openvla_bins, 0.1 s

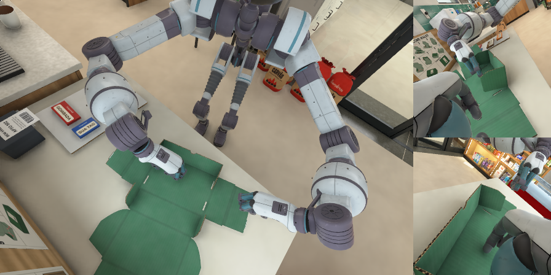R -141 124 742, -17 50 85, 92 40 -5, 42, tips 21 15 153, 21 101 153, 9 54 93. L 145 242 681, -34 42 84, 87 47 12, 12, tips 24 -35 133, 26 -81 135, 9 -54 93. Base. Camera 740, 16 -50 -85

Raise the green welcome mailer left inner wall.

128 128 128 128 128 128 99 129 127 128 128 128 128 128 128 128 127 134 137 128 128 128 27 128 128 128 128 128 128 128 128 128 128 128 128
